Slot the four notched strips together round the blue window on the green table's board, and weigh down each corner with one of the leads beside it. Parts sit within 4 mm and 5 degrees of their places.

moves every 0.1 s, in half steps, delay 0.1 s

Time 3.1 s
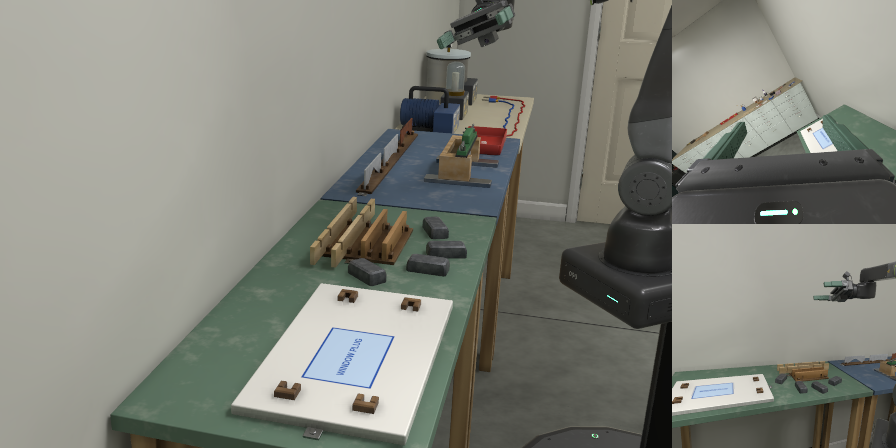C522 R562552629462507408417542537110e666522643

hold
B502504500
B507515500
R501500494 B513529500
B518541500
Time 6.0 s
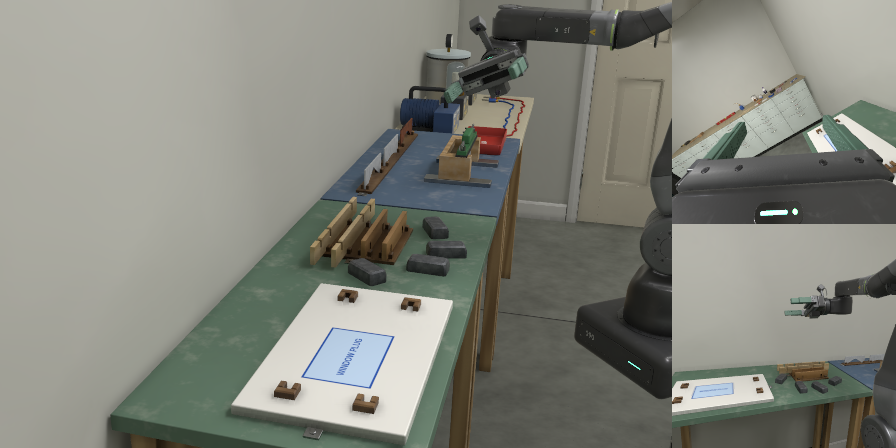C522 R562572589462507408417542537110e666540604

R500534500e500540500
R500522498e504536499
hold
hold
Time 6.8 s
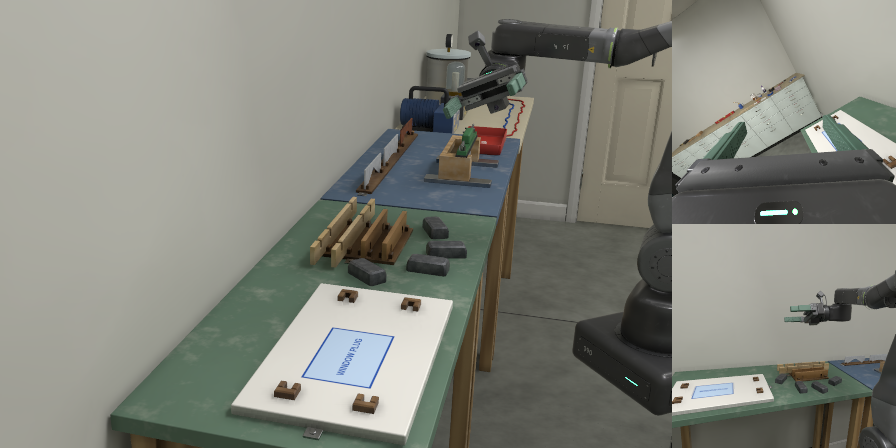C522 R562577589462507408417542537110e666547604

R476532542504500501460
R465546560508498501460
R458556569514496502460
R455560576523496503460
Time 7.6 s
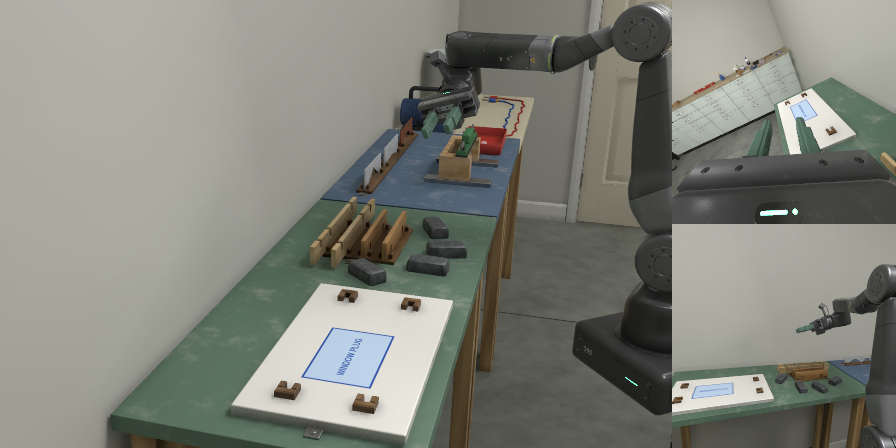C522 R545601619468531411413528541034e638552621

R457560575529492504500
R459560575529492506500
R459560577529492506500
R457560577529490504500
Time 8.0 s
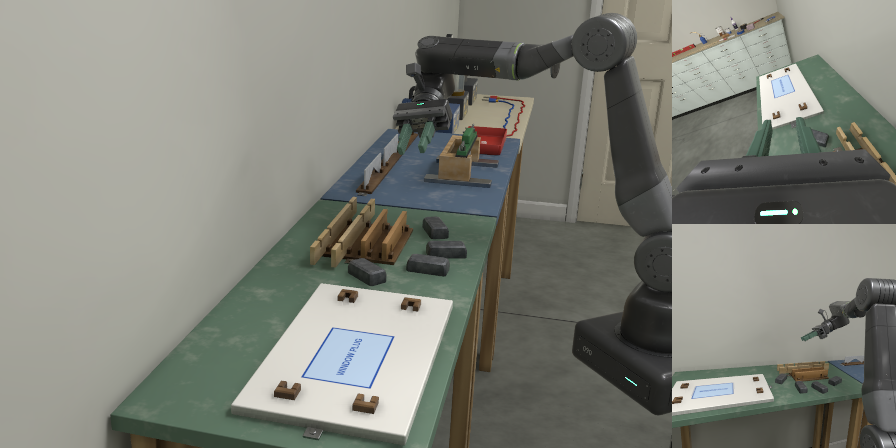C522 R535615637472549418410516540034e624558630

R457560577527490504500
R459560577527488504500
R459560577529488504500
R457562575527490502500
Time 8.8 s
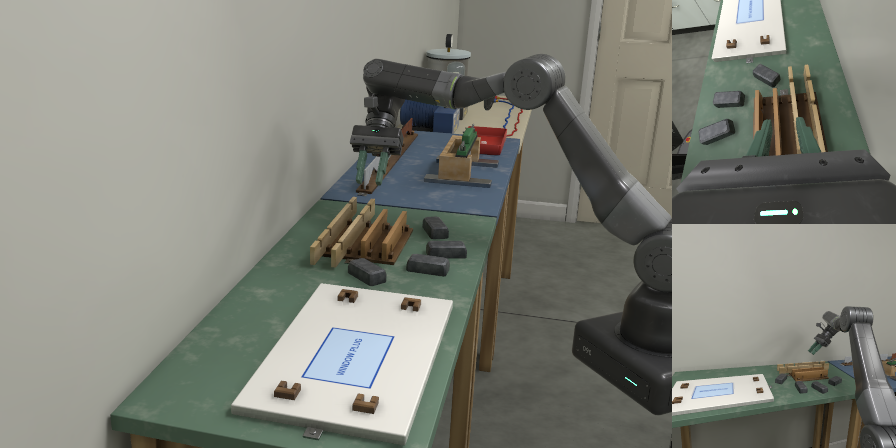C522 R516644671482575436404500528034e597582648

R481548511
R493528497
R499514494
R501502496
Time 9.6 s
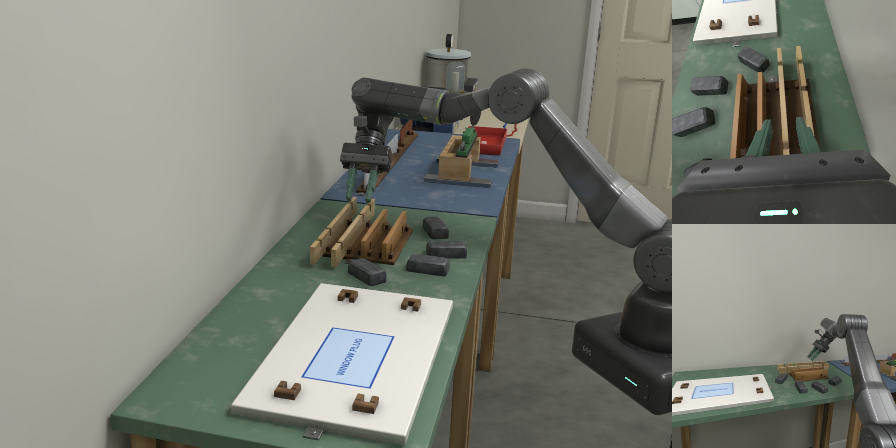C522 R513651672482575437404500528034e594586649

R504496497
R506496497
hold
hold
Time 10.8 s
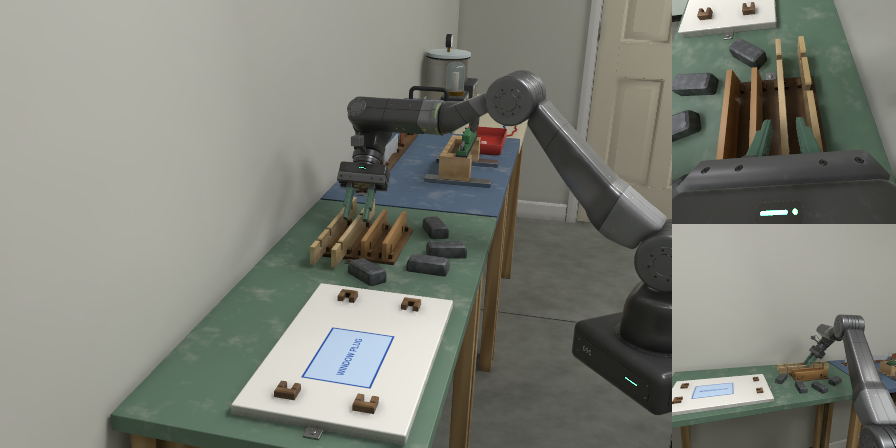C522 R511664665482576437404500528034e591588647

R500522486500500502466
R501510492
R501502496
R502500498
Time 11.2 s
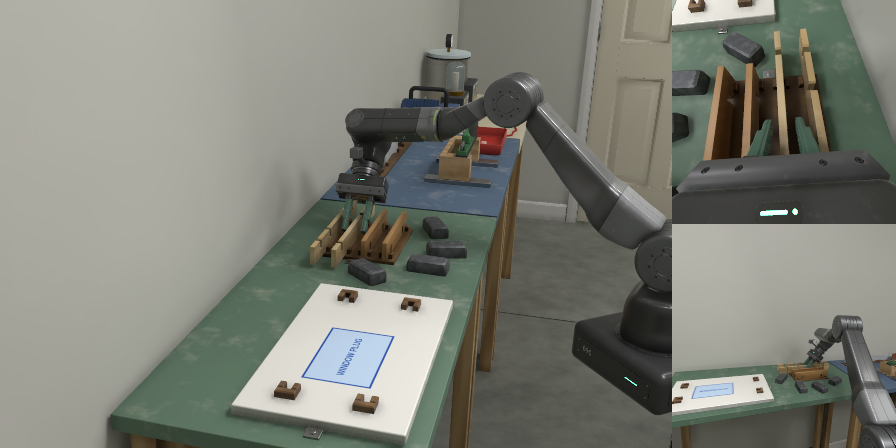C522 R510667663482576437404500528011e591588646

hold
hold
hold
hold
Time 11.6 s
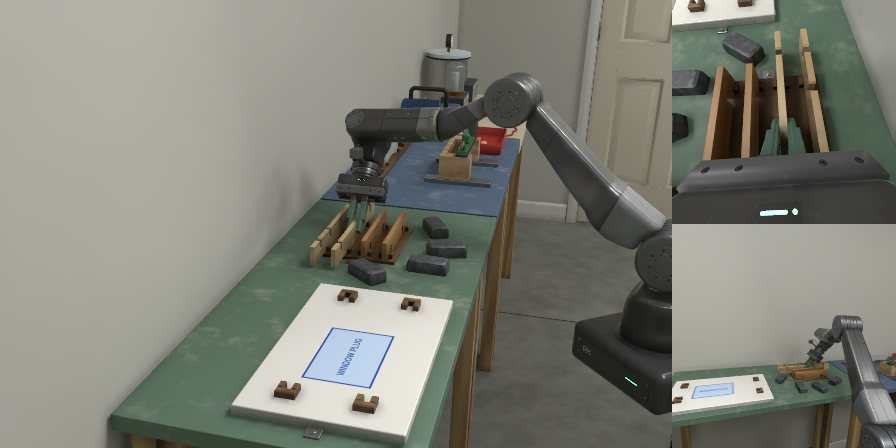C522 R510667663482576437404500528009e591588646

R502470498
R500442490
R498434458
R494444422
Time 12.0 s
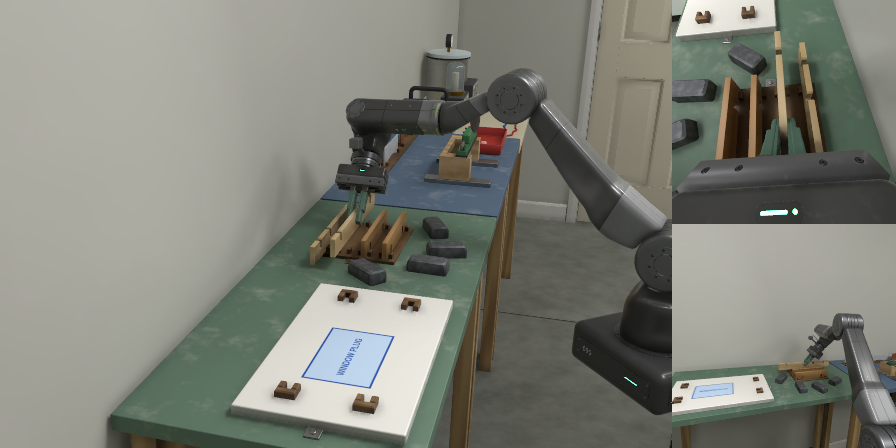C522 R510658659481576437404500528009e593584643

R491460402
R490476396
R490486394
R490492392
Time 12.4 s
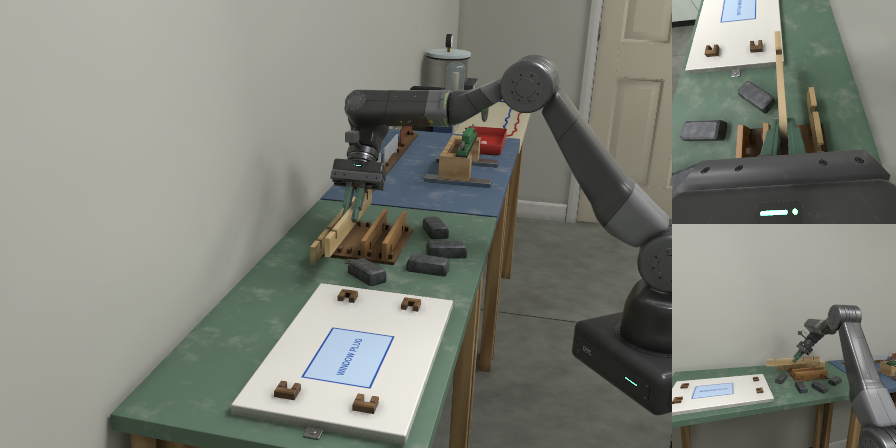C522 R507652636482576437404500528009e596576630

R490494392
R490494392
R490496392
R488496393
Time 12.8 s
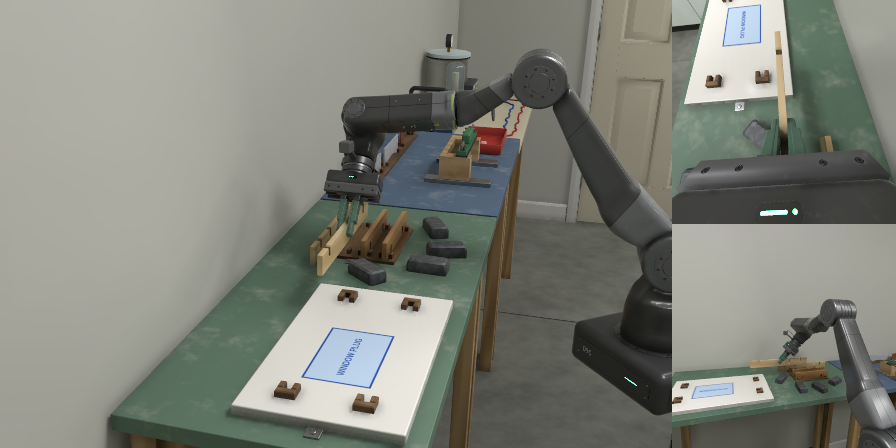C522 R504652612482576437404500528009e597572619

R490496392
R490494392
R490496392
R490496392
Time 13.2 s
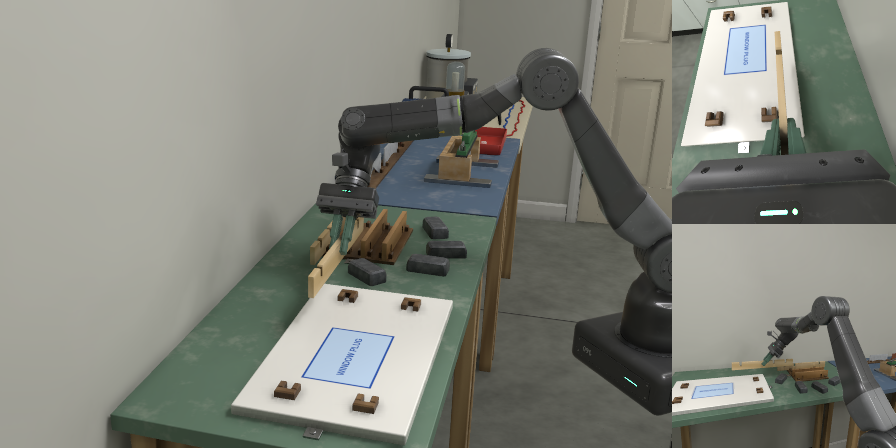C522 R501651588482576437404500528009e597571608

R490496392
R490496392
R490498392
R490502392
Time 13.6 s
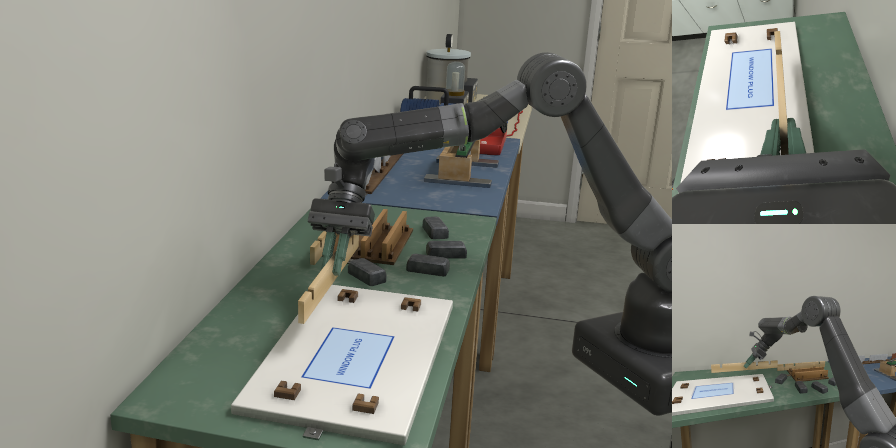C522 R498651564482576437404500528009e596572597

R488508393
R488514399
R492524424
R497532456
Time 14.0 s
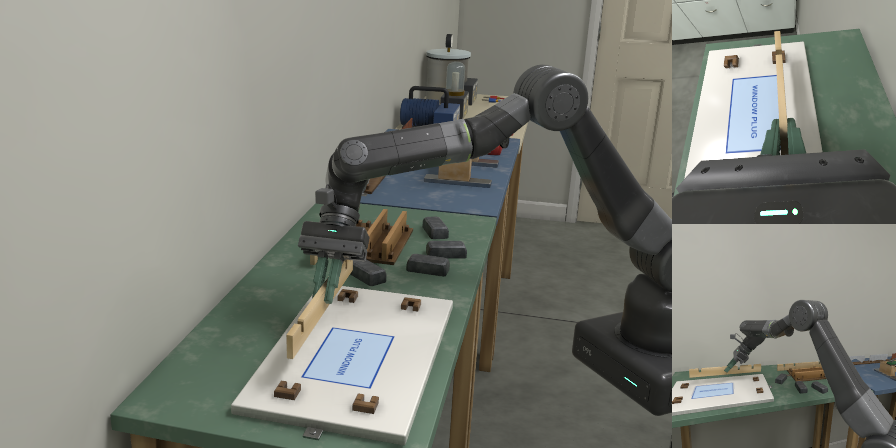C522 R495655543482576437404500528009e593576587

R499524482
R501514494
hold
R502500502
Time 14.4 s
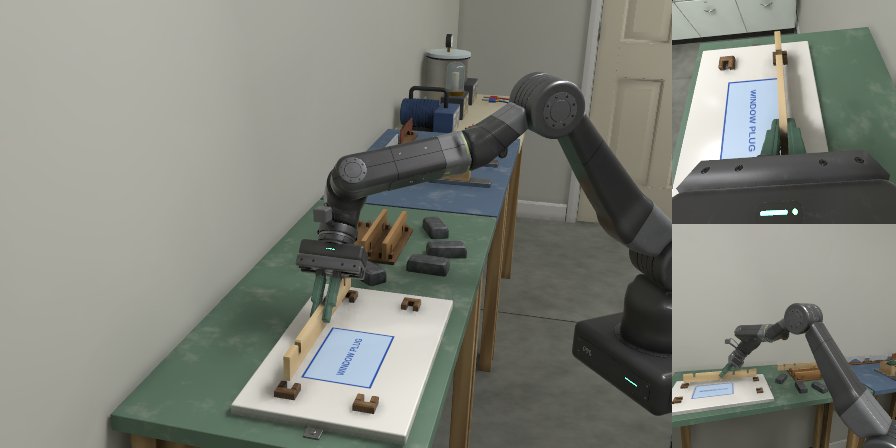C522 R494659540481576437404500528009e591578586

hold
hold
hold
hold
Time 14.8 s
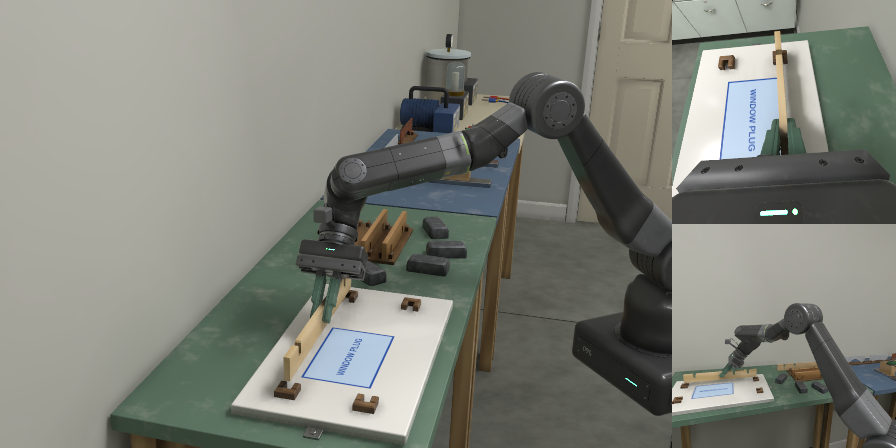C522 R494659540482576437404500528009e591578586

R502498502
hold
hold
hold
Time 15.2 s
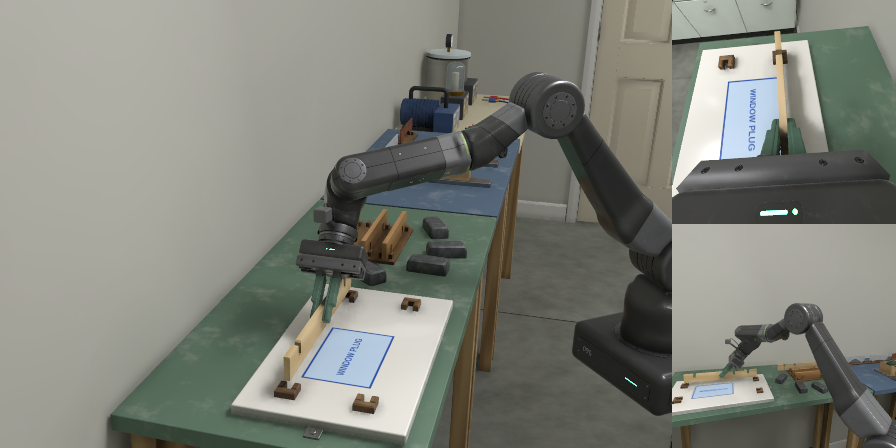C522 R494659540482576437404500528009e591577586

R502504500500500498500
R502510500
R502516500
R502518500
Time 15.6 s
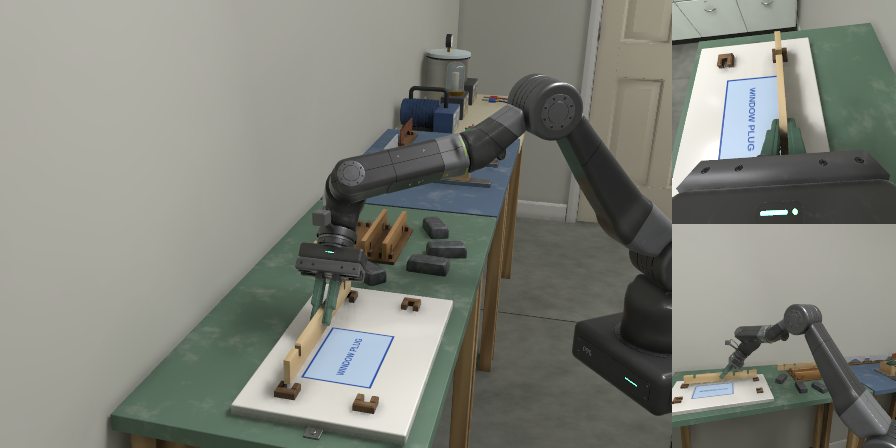C522 R494662540482576437404500528009e590578586

R502516500
R502514500
hold
hold
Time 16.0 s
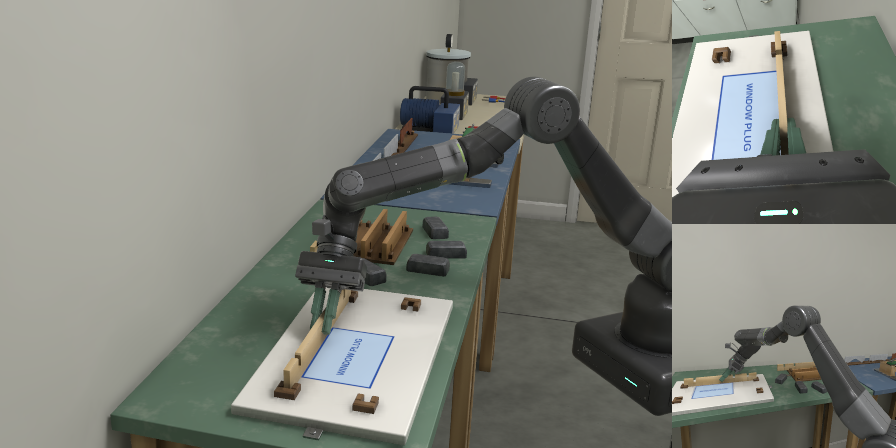C522 R494665540482576437404501528009e589580586

hold
R502500500500500500519
hold
hold
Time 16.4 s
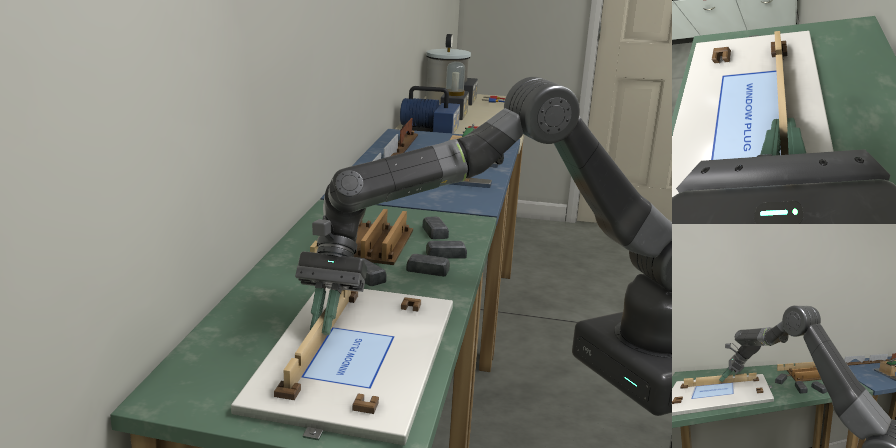C522 R494665540482575437404501528009e589580586

hold
hold
hold
hold
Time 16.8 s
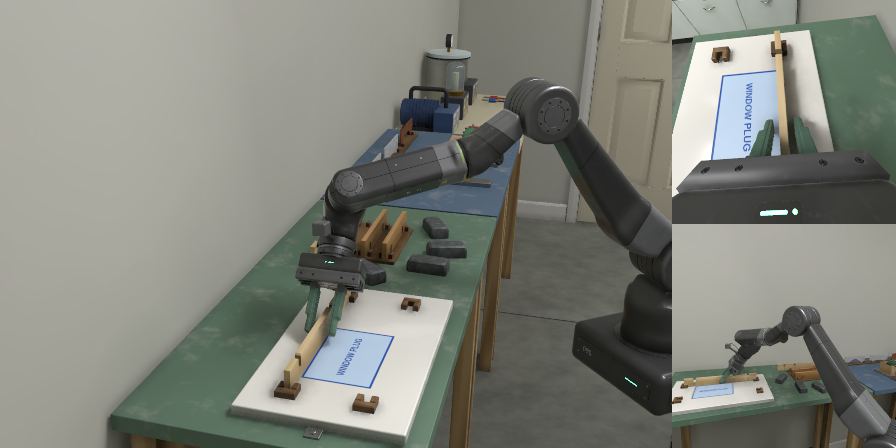C522 R494665540482576437404501528028e589580586

hold
R506472515
R509446531500502502506
R510424555504504512500
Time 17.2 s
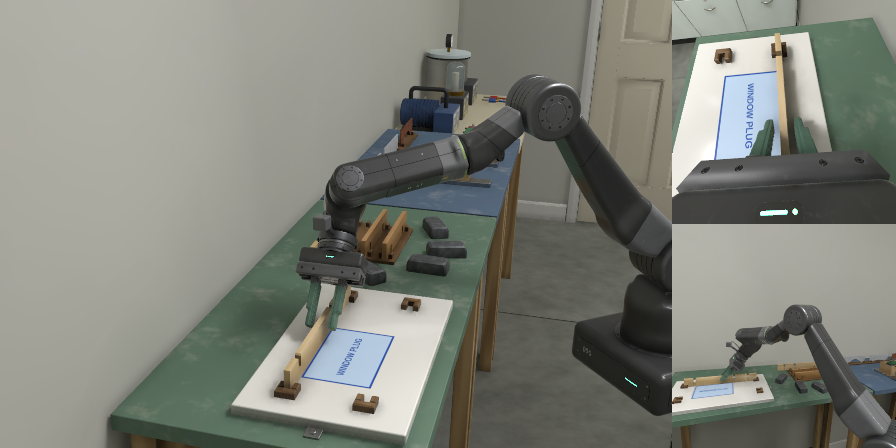C522 R495659544481575437404500528028e592577588

R507418574509508521500
R503428585517514532500
R497448585526516540500
R495464586534518539500
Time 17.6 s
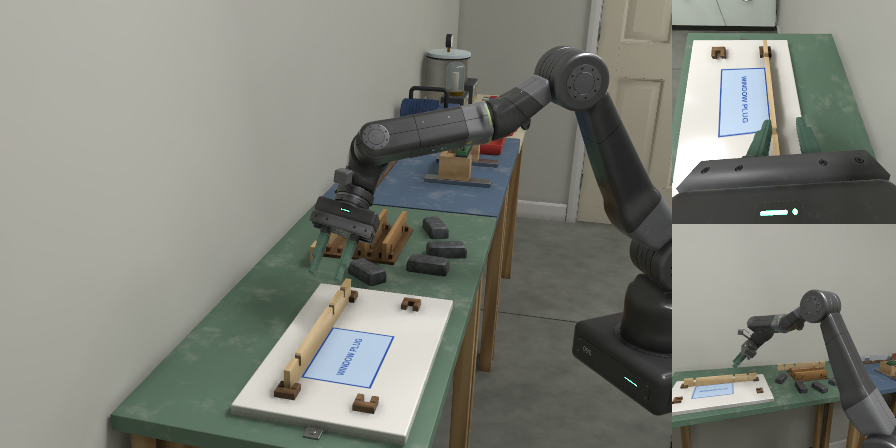C522 R495644561459576450410474535034e607564593

R493476588540520534500
R494484590545520528500
R496488592550520521500
R496492592552520512500
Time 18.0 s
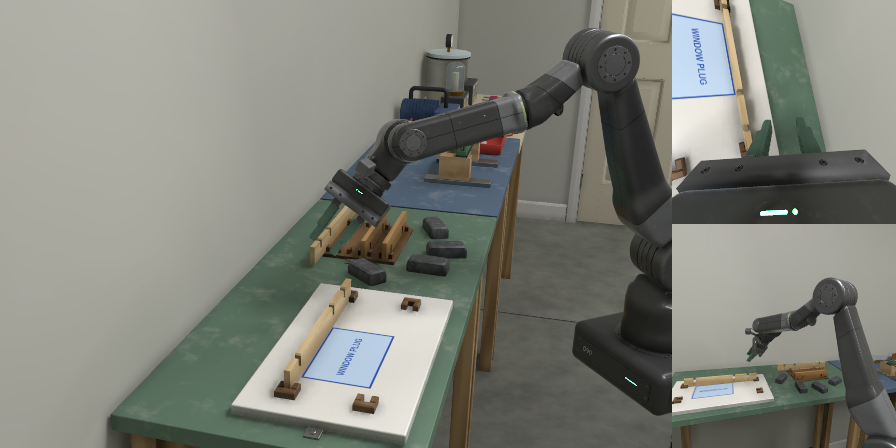C522 R494640582438576483423445533034e616559594

R496496592554518506500
R498502593552518498500
R500504593551520490500
R500504593550520482500
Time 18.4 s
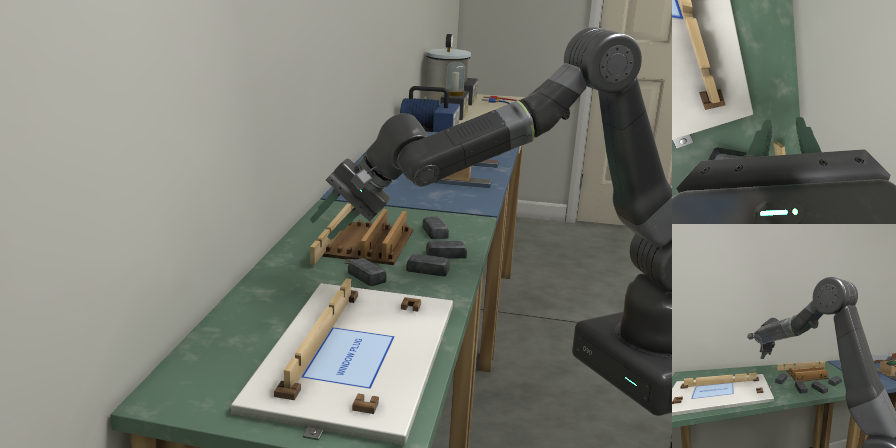C522 R494640602439577521426436520034e614560594

R502506593547520475500
R506506592542520469500
R508504592537520462500
R510504590531520455500
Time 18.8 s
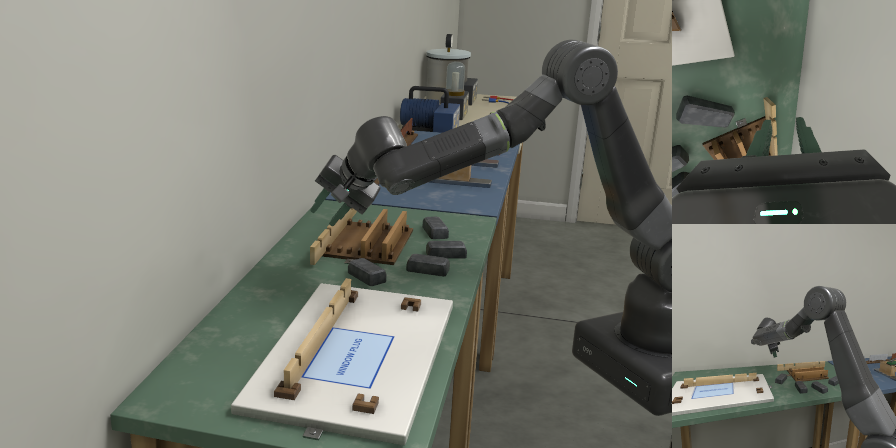C522 R495641623463577553414450513034e603567594

R509508588525520452500
R511510587514520449500
R512510589507518450500
R511516597501516455500
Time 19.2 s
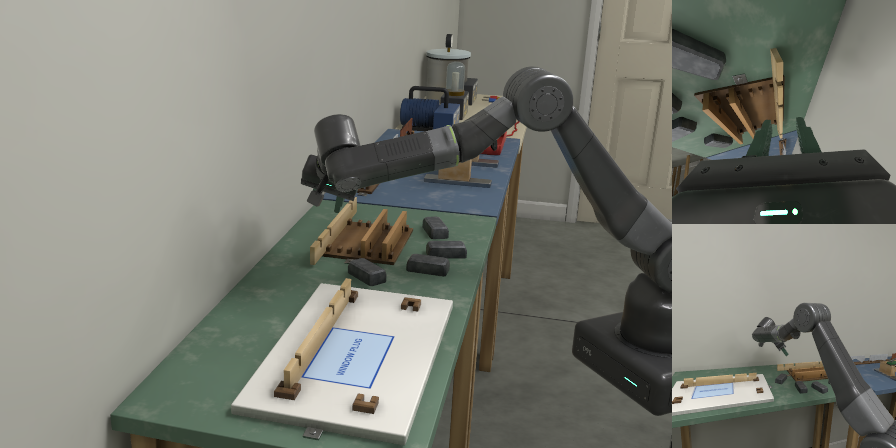C522 R497643642501577564404483521034e586581599

R510524604499514466500
R509528584497508480500
R508528553
R506520525
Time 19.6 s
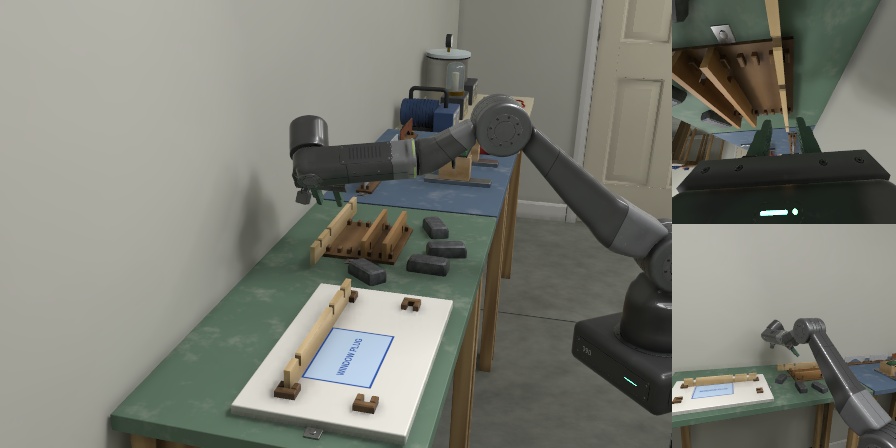C522 R498649660518576562404500528034e577592608

R503512510
R502504502
hold
hold
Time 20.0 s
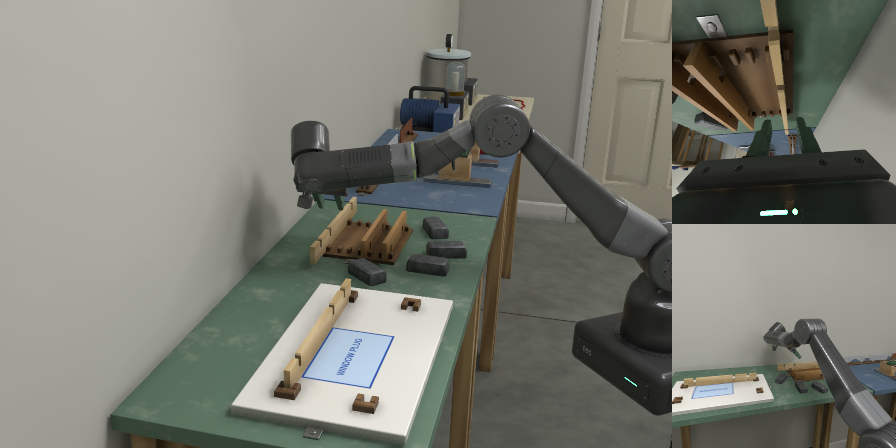C522 R498651662518576562404500528034e577592608

hold
hold
hold
R503496495
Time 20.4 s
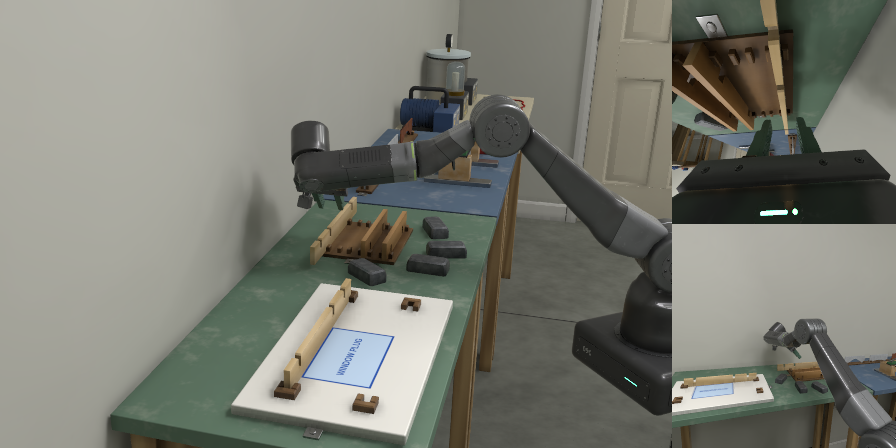C522 R498651662518576562404500528034e577592608

hold
hold
hold
R506524513
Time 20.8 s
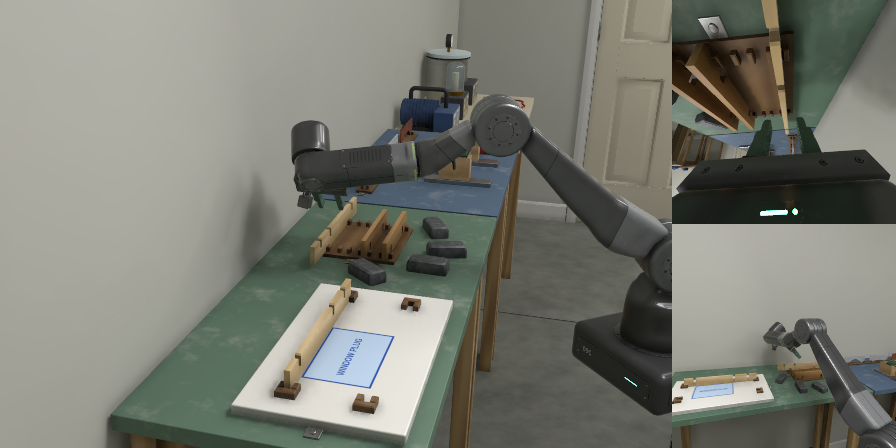C522 R498651662518576562404500528034e577592608

R510548527502500500500
R513556530
R512552528
R510542523
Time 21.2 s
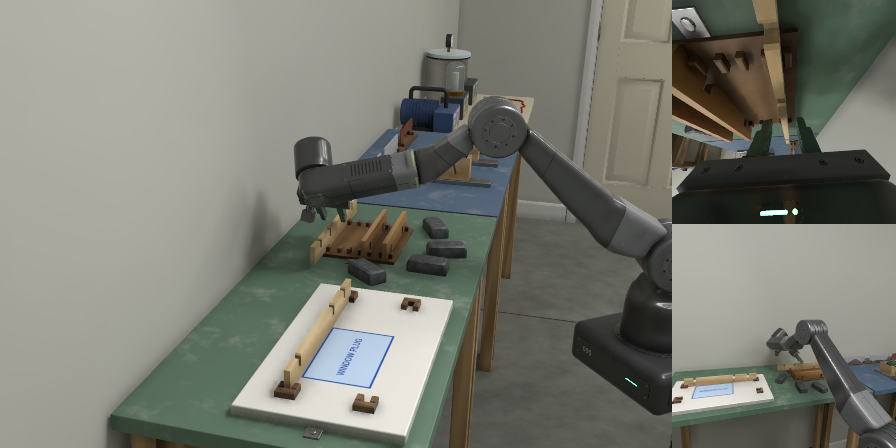C522 R500663668518575563404500528034e576594611

R506530515500500500466
R505516509
R505506505
hold
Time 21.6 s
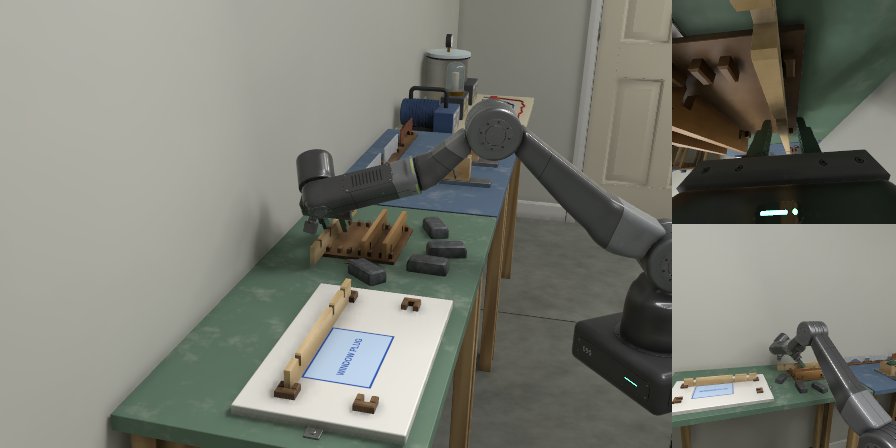C522 R501668670518575563404500528020e575595613

hold
hold
hold
hold
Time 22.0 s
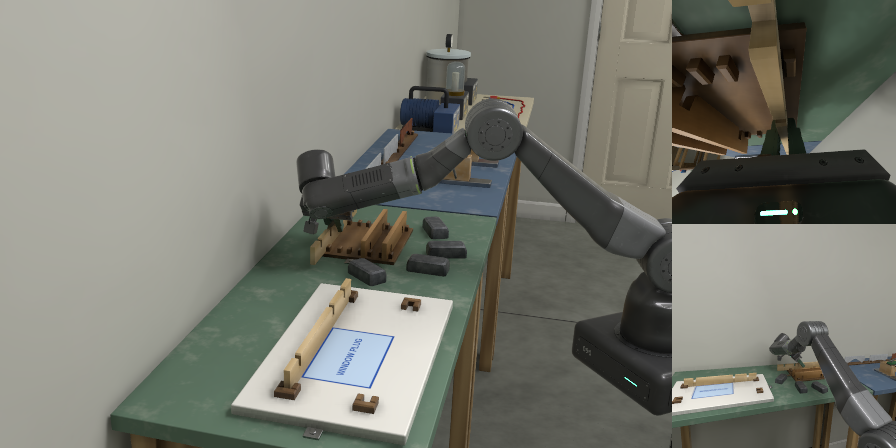C522 R501668671518575563404500528009e575595613

R502470498
R502442490
R511428456500496500500
R516432421500490500500
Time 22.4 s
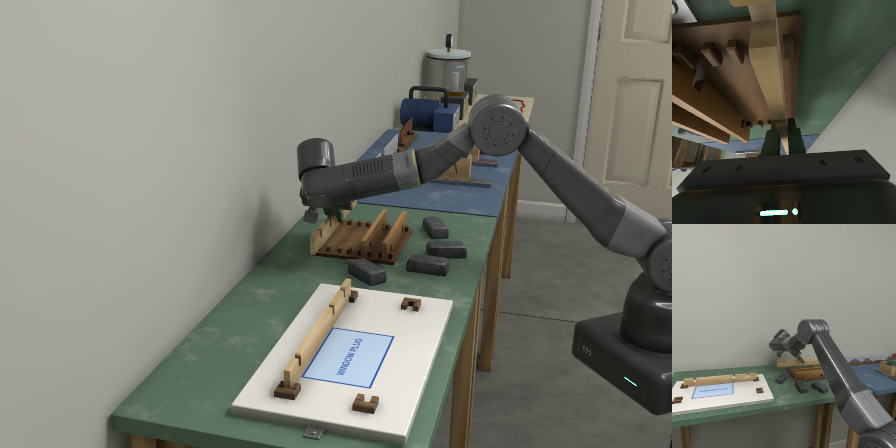C522 R502658667518576563404500527009e578590611

R517444400500474500500
R515462401500458500500
R513474411500448500500
R510482422498446500500
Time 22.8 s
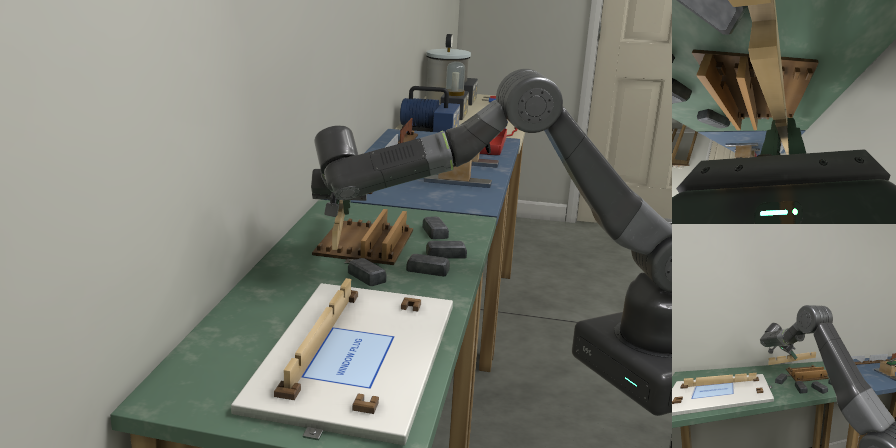C522 R504649645498575566400500497009e592575600

R507486428498446500500
R505488428500444500500
R507488428500444500500
R507486428498446500500
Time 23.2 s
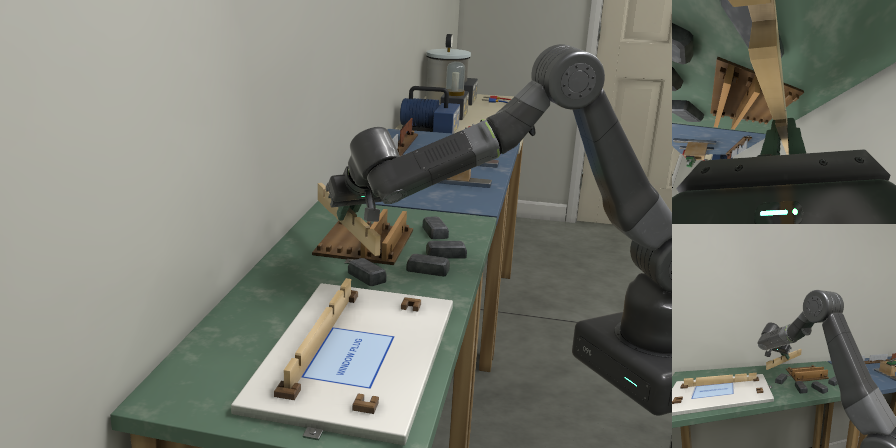C522 R505646629471575559410500456009e605565596

R507486428498446500500
R509488428500446500500
R509488426500444500500
R511488424500444500500
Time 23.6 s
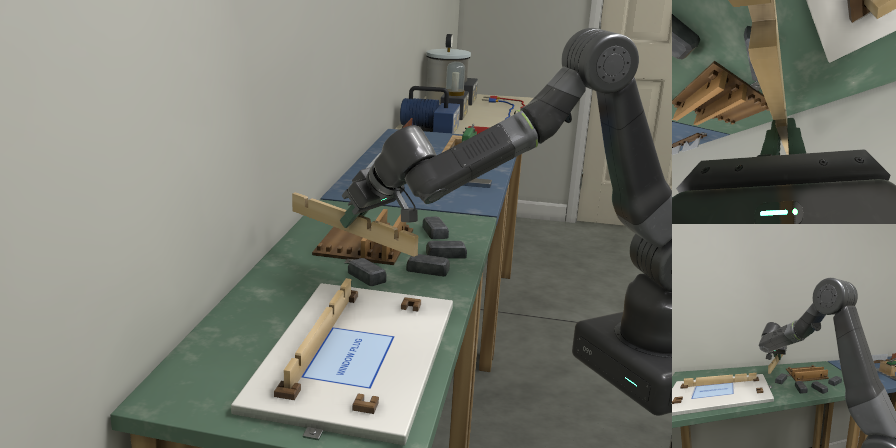C522 R506644613449576542437500423009e617558594

R511488424498446500500
R511488425498446500500
R513486425500444500500
R514486423500444500500
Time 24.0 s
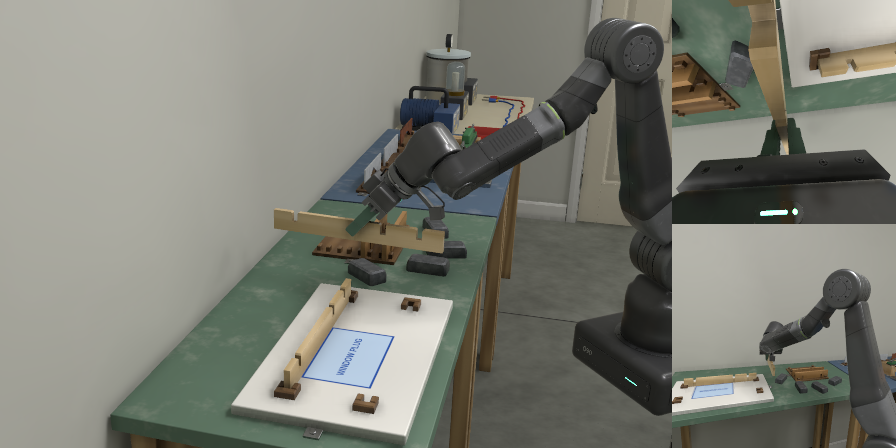C522 R508641596437576517475500403009e626554594

R514488423500446500500
R515488425500446500500
R515488427500446500500
R517488427500446498500
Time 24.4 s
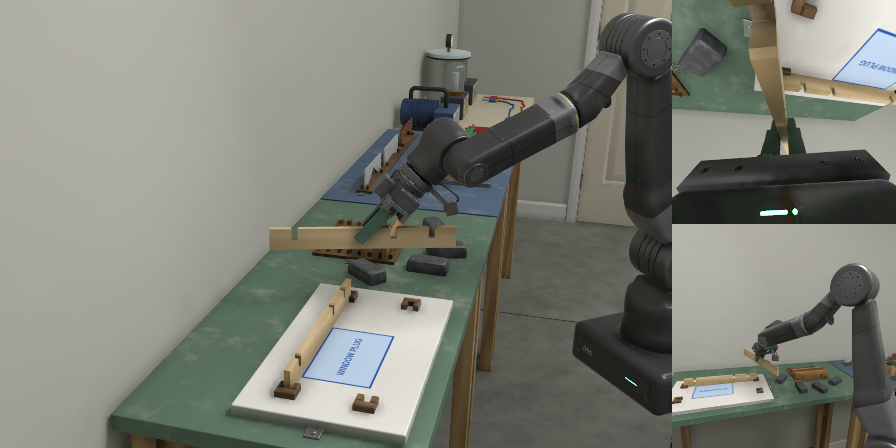C522 R511639579435575490516500401009e631553594

R519488424500446498500
R519488424500444500500
R521490424500444500500
R521494424500444500500
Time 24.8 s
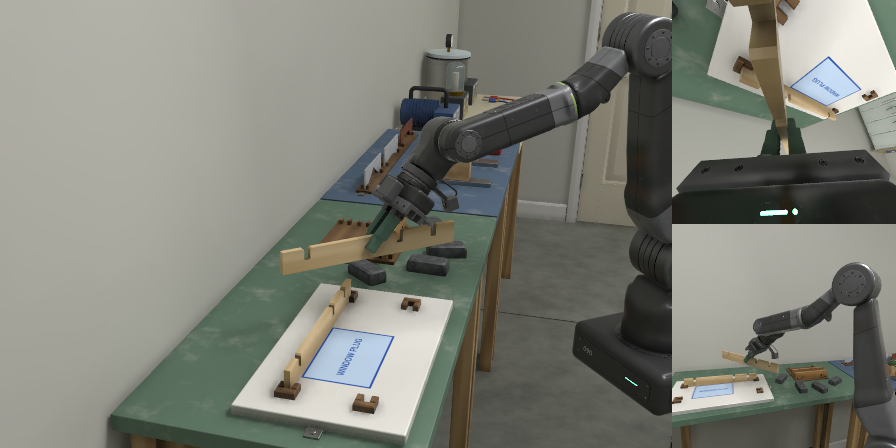C522 R515637562445575464555500416009e631553593

R523498426500442500500
R523506426500442498500
R525516423500444498500
R524532421500446498500
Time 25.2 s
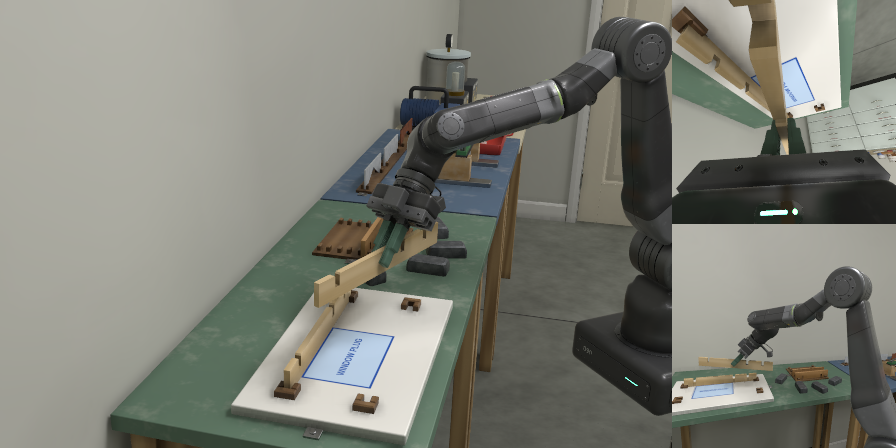C522 R519638544465576445585500447009e624556591

R524560430500454500500
R519584442500464500500
R513580466500480500500
R506562487
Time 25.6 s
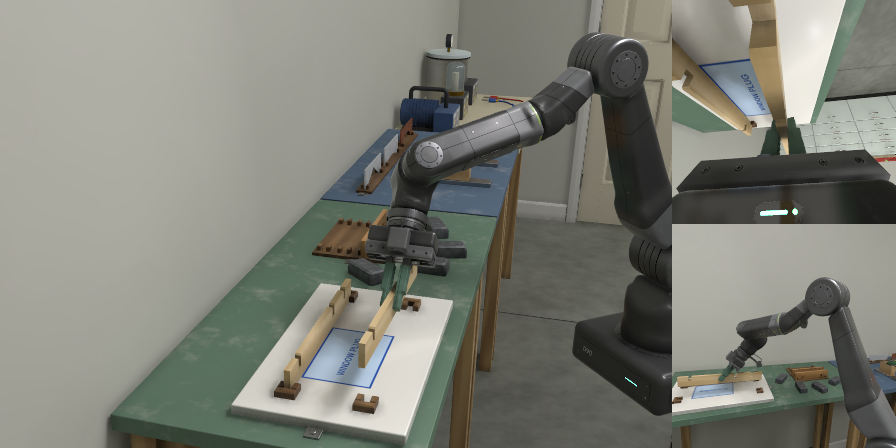C522 R523654531481576437596500472009e613562585

R506536499
R502516502500500500500
R502506502
hold
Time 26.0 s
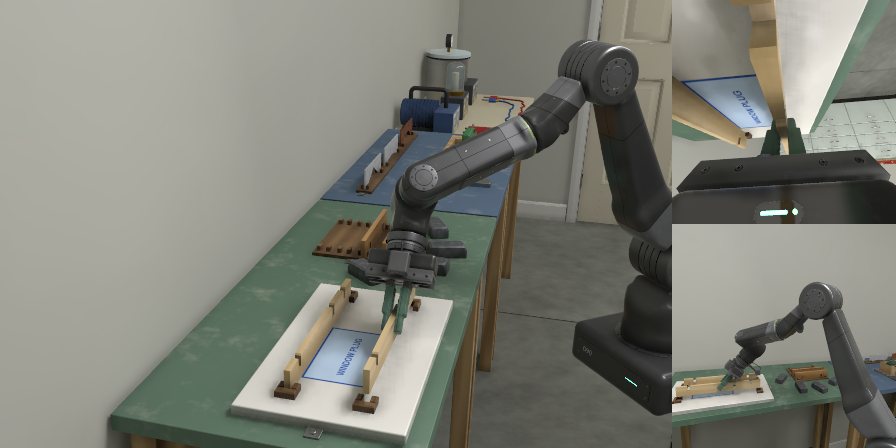C522 R523660531482576437596500472009e611563584

hold
hold
hold
hold
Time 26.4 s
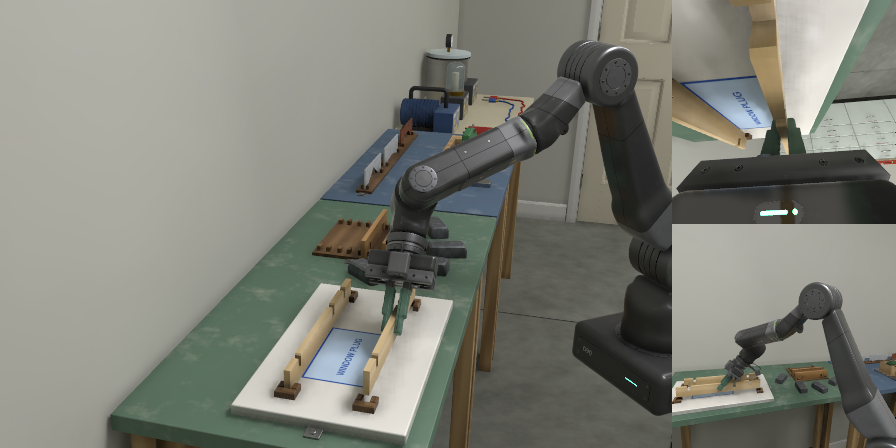C522 R523660531482576437596500472009e611563584

R501498504
hold
hold
hold
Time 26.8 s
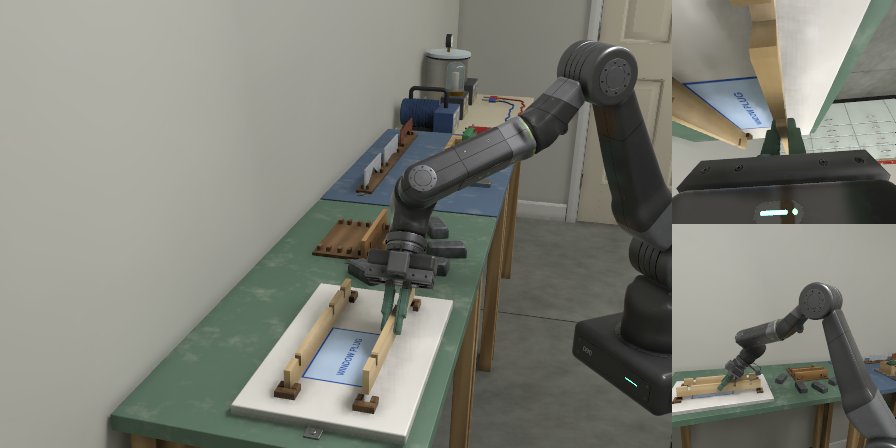C522 R523660532482576437596500472009e611563584

R502504500
R502510500498500500500
R500516500
R500518502
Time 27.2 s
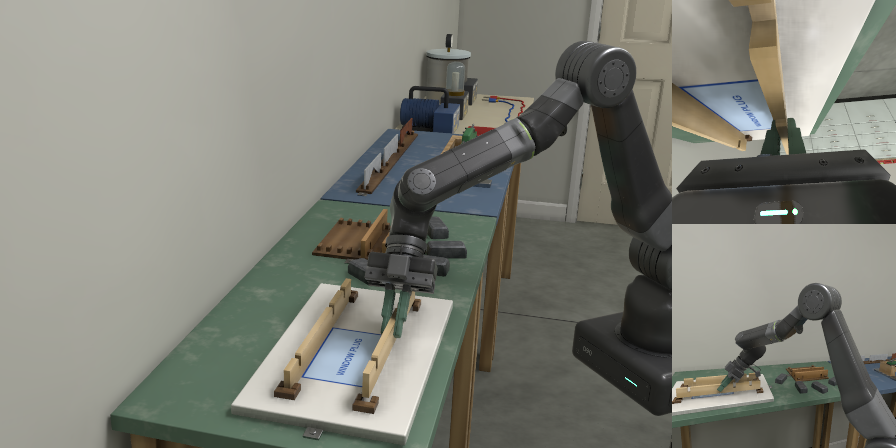C522 R523662531482575437596500472009e609564584

R502516500
R502512500
hold
R502500502
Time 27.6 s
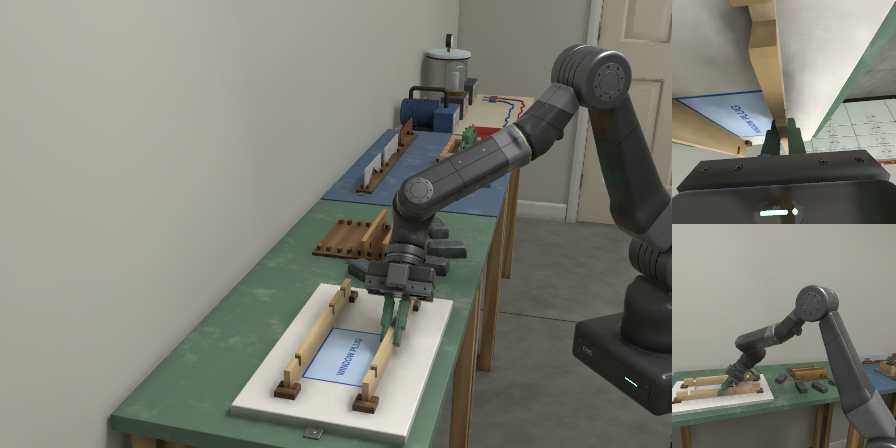C522 R523665531482575437596500472009e608565584

hold
hold
R500500500500500500519
hold
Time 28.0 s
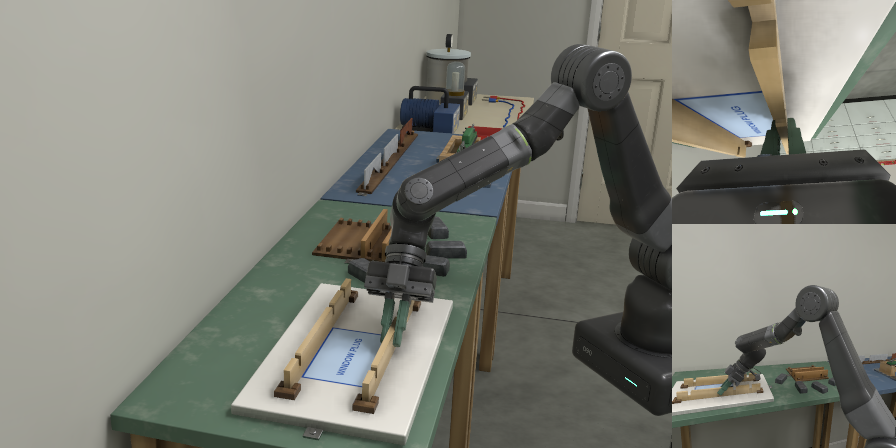C522 R523665531482575437596500472009e608565584

hold
hold
hold
hold
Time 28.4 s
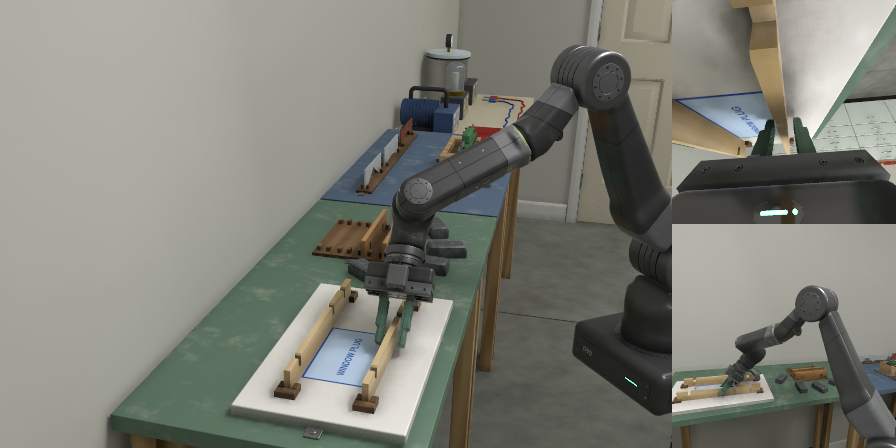C522 R523665531482575437596500472028e608565584

hold
hold
R506474515
R511446531500500502506
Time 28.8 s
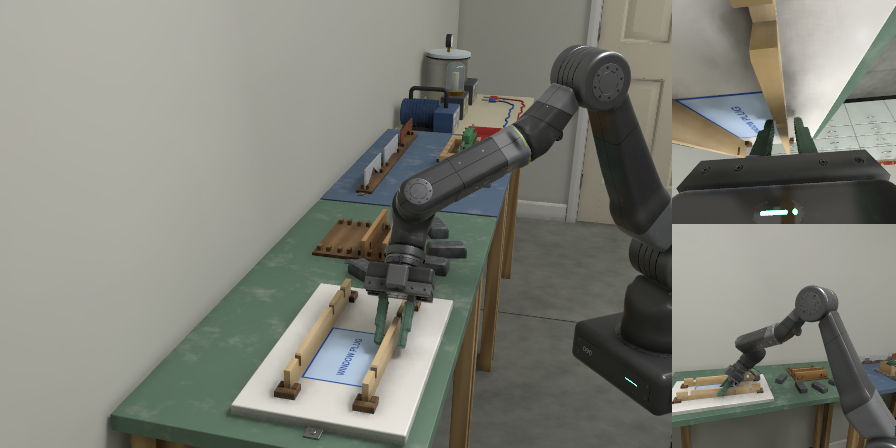C522 R523664533482575437596500472028e609564584

R512420553503502510500
R508410568509508519500
R504416576517514532500
R498430581526516538500
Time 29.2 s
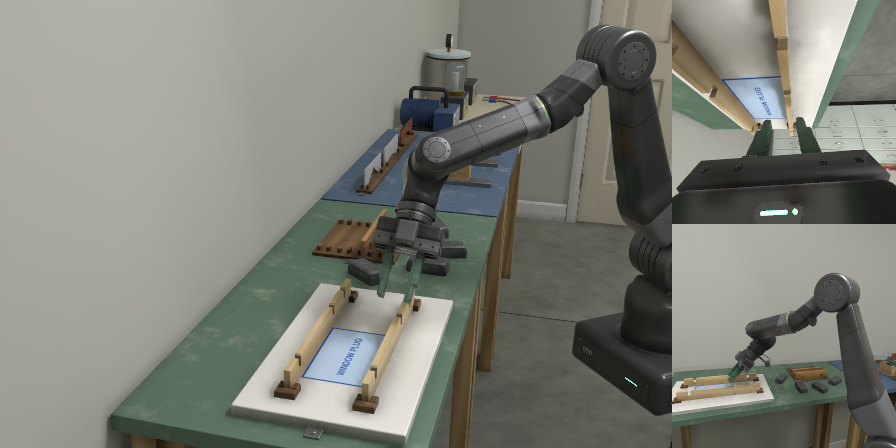C522 R525645547467576444593516467034e625555592

R495446584534518539500
R493458588540520534500
R492466590545520528500
R492474592548518523500
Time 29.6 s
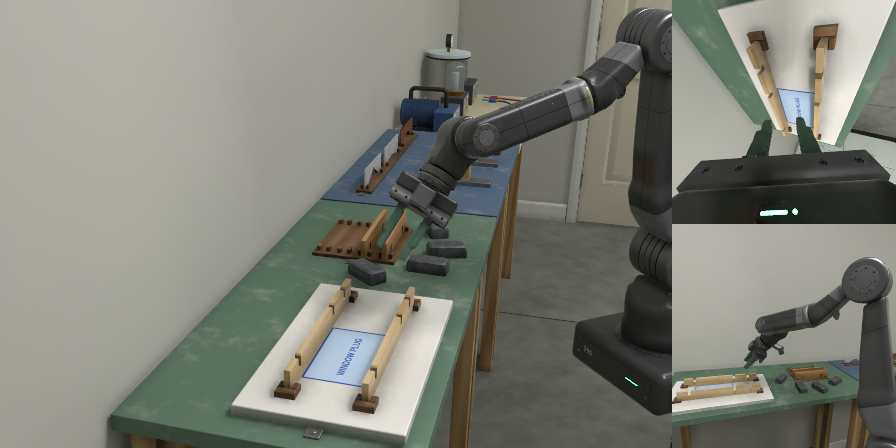C522 R523635566442577473580548465034e640550595

R490486595551518514500
R491494597552520506500
R489502599552520498500
R491508601553520490500
